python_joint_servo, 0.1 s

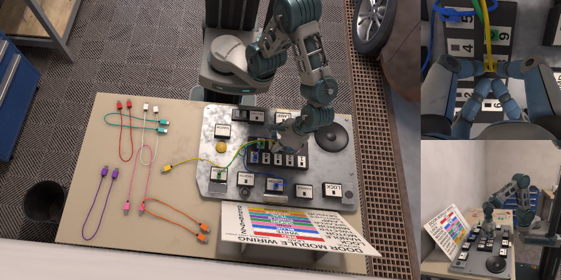R joints -56 24 7 126 14 53 -118, 413 229 77, -2 -19 -98, -75 65 -11, 17, tips 0 -24 157, 22 0 155, 0 12 151, -11 0 152. Torso joints 594. Base. Camera 830 6 1074, -38 -3 -93, -11 99 1
arm.servo_j([-0.975, 0.427, 0.123, 2.200, 0.251, 0.922, -2.068])
arm.gripper.move(0.017)
arm.move_thumb(0.000, -0.024, 0.157)
arm.move_index(0.022, 0.000, 0.155)
arm.move_middle(0.000, 0.012, 0.151)
arm.move_ring(-0.011, 0.000, 0.152)
torso.move(0.594)
base.move(0.000, 0.000, 0.000)

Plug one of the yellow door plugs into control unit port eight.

arm.servo_j([-0.885, 0.538, 0.016, 2.295, -0.042, 0.865, -2.041])
arm.gripper.move(0.001)
arm.move_thumb(0.000, -0.012, 0.152)
arm.move_index(0.006, -0.002, 0.147)
arm.move_middle(0.000, 0.006, 0.149)
arm.move_ring(-0.006, 0.000, 0.149)
